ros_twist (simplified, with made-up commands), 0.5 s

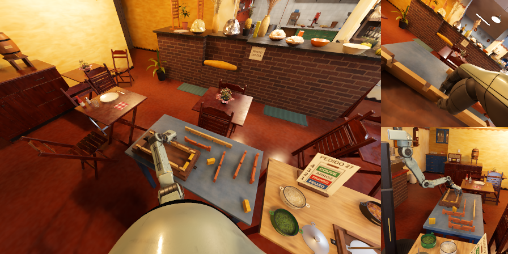R 756 72 68, 13 -8 -99, 80 -57 15, 12, tips 19 40 149, 30 71 150, 8 71 150, -14 52 68. Base. Head -7 46. Camera 110 -10 887, 69 -8 -72, -12 -99 0

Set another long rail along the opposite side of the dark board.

twist: {linear: {x: 0.001, y: 0.000, z: -0.001}, angular: {x: 0.00, y: 0.00, z: 0.00}}
gripper: {position: 0.009}
thumb: {thumb_x: 0.000, thumb_y: 0.004, thumb_z: -0.001}
index: {index_x: 0.001, index_y: 0.001, index_z: -0.001}
middle: {middle_x: 0.000, middle_y: 0.001, middle_z: -0.001}
ring: {ring_x: 0.000, ring_y: 0.000, ring_z: 0.000}
cmd_vel: {linear: {x: 0.000, y: 0.000}, angular: {z: 0.000}}
head: {pan: 0.00, tilt: 0.00}
